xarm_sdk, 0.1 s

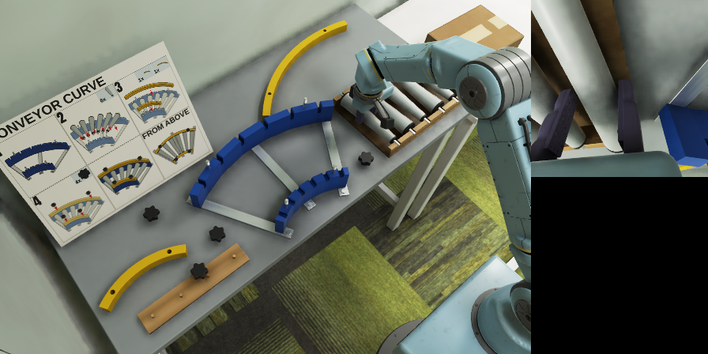R 632 -110 32, 0 0 -100, 1 100 0, 43. Base. Camera 195 553 993, 40 -32 -86, -62 -78 0
arm.set_servo_cartesian([631.7, -110.2, 31.8, 179.9, -0.2, 179.4])
arm.set_gripper_position(504)
base.move(0.0, 0.0, 0.0)

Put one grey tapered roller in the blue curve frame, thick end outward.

arm.set_servo_cartesian([631.5, -111.3, 26.6, 179.9, -0.2, 179.4])
arm.set_gripper_position(31)
base.move(0.0, -0.2, 0.0)
